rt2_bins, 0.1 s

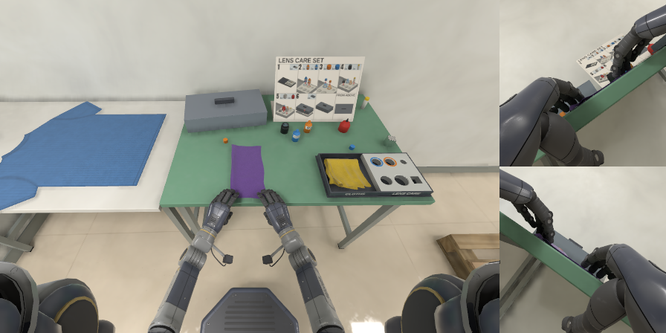R 460 -53 813, 74 34 -58, 52 25 82, 78, tips 15 2 124, 21 95 125, 4 95 125, -13 92 121, -27 93 108. L 461 66 814, 74 -35 -57, -52 24 -82, 78, tips 15 -1 124, 21 -93 125, 4 -94 125, -13 -92 122, -27 -92 108. Base. Head 0 52. Camera 107 0 1499, 62 0 -78, 0 -100 0

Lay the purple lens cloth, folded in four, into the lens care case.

0 127 128 128 128 128 128 71 128 133 128 128 125 129 128 126 128 128 127 128 128 126 129 127 128 129 128 128 128 71 128 128 128 128 128 128 128 129 128 128 128 128 128 128 128 128 128 128 128 128
